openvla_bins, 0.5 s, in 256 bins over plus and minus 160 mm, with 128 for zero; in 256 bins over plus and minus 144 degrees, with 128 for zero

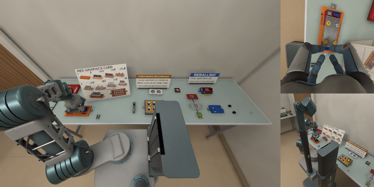R -475 104 731, -17 48 86, 58 -66 48, 28, tips 0 -23 157, 23 0 157, 0 23 158, -23 0 157. Base. Head -90 52. Camera 746, 0 -62 -79

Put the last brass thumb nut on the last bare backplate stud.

156 128 127 138 119 134 45 128 128 128 128 128 128 128 128 128 128 128 128 128 128 128 128 128
